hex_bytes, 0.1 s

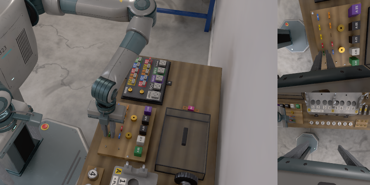R -301 769 414, 0 100 0, -32 0 -95, 128. L -110 1071 680, -1 100 0, 98 1 -21, 17. Camera 1085, 0 77 64, 100 0 0

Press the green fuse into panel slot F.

800800800800800800000800800800800800800DD7
